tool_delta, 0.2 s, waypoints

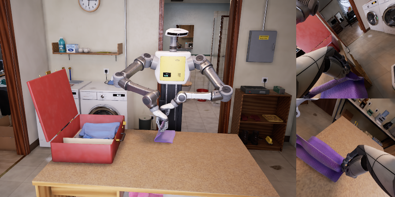R 92 636 1505, -14 99 2, 98 14 -17, 0, tips 19 50 132, 26 63 136, 5 61 135, -11 56 132. L 124 637 1715, -14 99 1, 99 14 -9, 0, tips 19 -49 132, 26 -56 134, 7 -61 135, -11 -55 132. Base. Camera 729, 0 27 96, 100 -1 0

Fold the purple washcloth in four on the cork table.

R501510506503500499500t504533480i494474488m500488494r500500500 L499510507503500500500t504466480i494519490m499513494r500499500 B500500500
